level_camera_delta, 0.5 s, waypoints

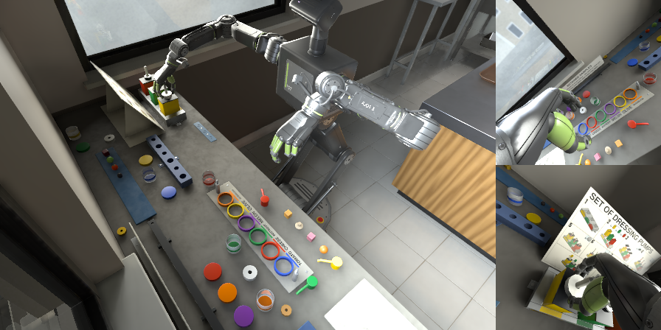R -385 817 1236, 0 100 2, -86 1 -51, 39, tips 14 20 124, 24 73 125, 6 74 126, -10 43 56, -22 42 51. L 119 614 628, 1 100 0, 83 -1 55, 58, tips 15 -11 124, 24 -83 125, 7 -83 125, -10 -40 66, -22 -39 60. Base. Camera 962, 0 73 68, 100 -1 0

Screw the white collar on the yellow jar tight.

R498500498501608501486t504526493i499486497m500486496r500500500l500500500 L500500500500500500501t500499500i500500500m500501500r500500500l500500500 B500500500
